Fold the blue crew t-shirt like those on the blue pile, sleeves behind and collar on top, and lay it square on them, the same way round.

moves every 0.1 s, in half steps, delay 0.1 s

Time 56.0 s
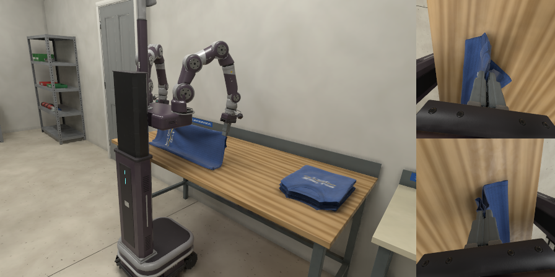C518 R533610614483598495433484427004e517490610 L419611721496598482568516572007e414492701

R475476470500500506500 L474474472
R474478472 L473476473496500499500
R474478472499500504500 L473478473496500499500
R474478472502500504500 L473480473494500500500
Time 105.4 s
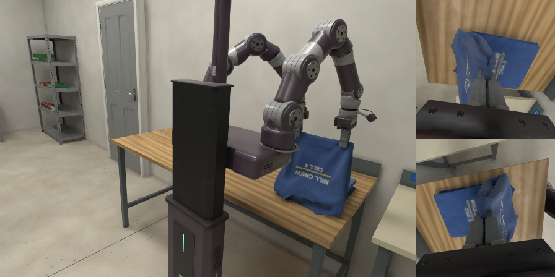C518 R654588508508600504432508427008e607481481 L617589543516599502567488573008e554489534

R518522521e528524519 L518522521
R517522520e527524518 L517522520
R517520520500500500500e524524518 L515520519500500500500
R514520520499500502500e524526518 L514520520502500501500
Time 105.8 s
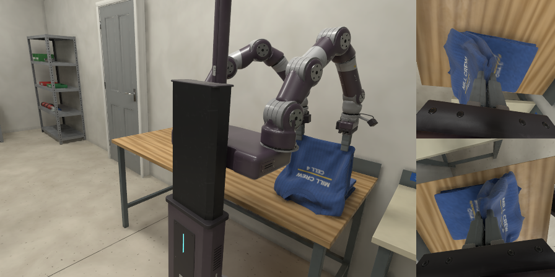C518 R659593512507600504432507427008e613486485 L621594547514599502567489573008e559494536

R513518519e521524518 L514518517502500501500
R511518518499500502500e519522514 L512516516
R511516515e518520513 L511516515500500500500
R509512514e516518512 L509514514
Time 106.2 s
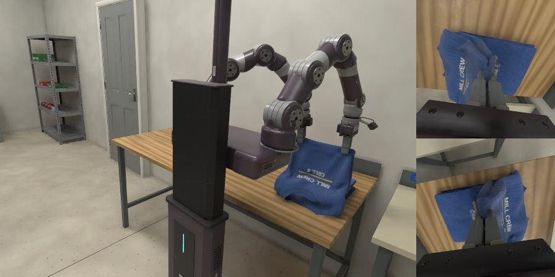C518 R662597516505600503432505427008e617491488 L625598551513599502567490573008e563498538

R508510512500500500500e513516509 L508510512500500500500
R508508509e512516508 L505508510
R502504504e507510504 L503504505
Re503504503
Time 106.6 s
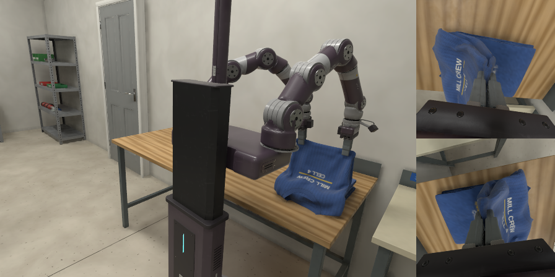C518 R664600518505600503432505427008e619494490 L626600553512599502568490573008e565501539

hold
R497498500
hold
hold
hold
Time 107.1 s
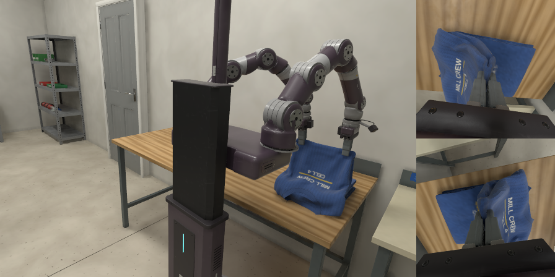C518 R664600518505600503432505427008e619494490 L627600553512599502568490573008e565501539

hold
R494496498 L494498498 B501499500
R493496496 L493498496 B502499500
R491498495 L491498495 B504500500
R490498494 L490498494 B505500500
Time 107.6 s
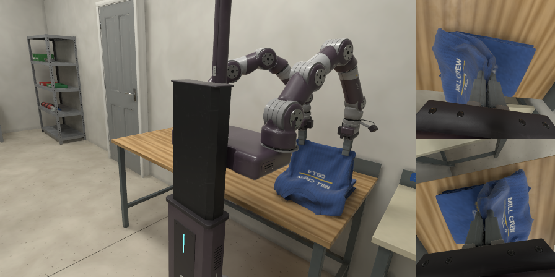C518 R664600518505600503432505427008e619493490 L626600552513599502568490573008e565501539

R488498492 L487498494 B507500500
R485498490 L485498490 B508500500
R482498487 L482498487 B509500500
R481496486 L481498486 B510499500
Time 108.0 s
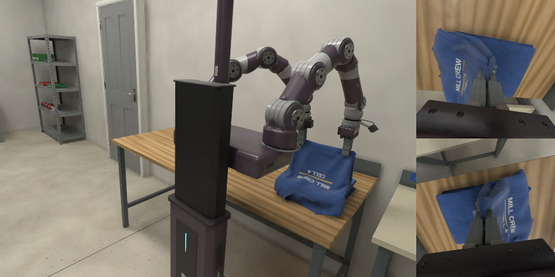C518 R664600518505600503432505427008e620492491 L626600553513599502568490573008e566499540

R480496483 L479498484 B512499500
R479498482499500502500 L480498483 B513499500
R478498483 L476500482 B514500500
R473498482 L476498482 B514500500
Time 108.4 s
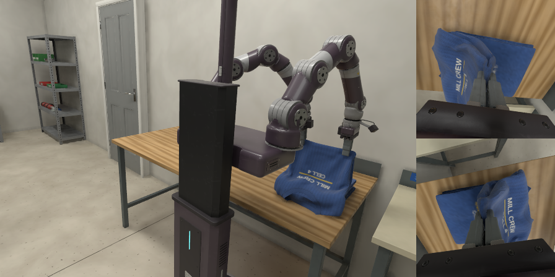C518 R664600517505600503432505427008e622490493 L627600552513599502568490573008e568497542

R472496481 L472498481 B515499500
R472496478 L472498478 B516499500
R473498476 L471498475 B517499500
R473500476 L472498478 B517499500
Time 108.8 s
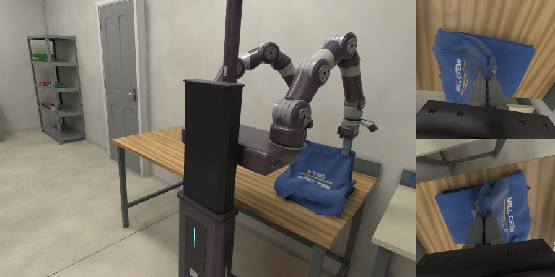C518 R664599517505600503432505427008e624487495 L626600552513599502567490573008e570494544

R472498478 L470498479 B517499501
R470496476 L470500476 B517500501
R469496475 L470498476 B518500500
R469498475 L470498476 B518499500
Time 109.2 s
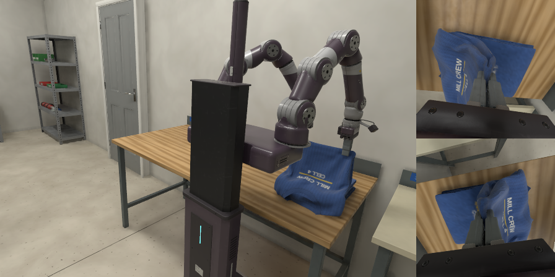C518 R663599518505600503432505427008e627484497 L626600552513599502567490573008e572491546

R472498478 L470498476 B518499500
R473498476 L473498476 B517499500
R473498476 L472498478 B517499500
R472498478 L472498478 B516499500
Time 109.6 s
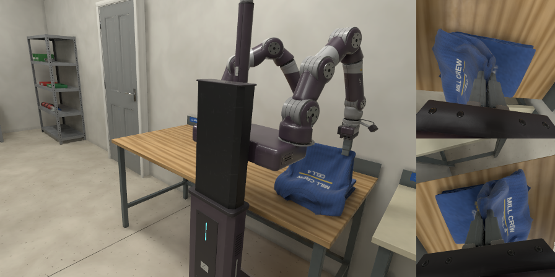C518 R664600517505600503432505427008e630482499 L626600552513599502567490573008e574489549

R473498479 L473498479 B516500500
R475498480 L475498480 B515500500
R476496482 L476498482 B514499500
R478498483 L478498483 B513499500
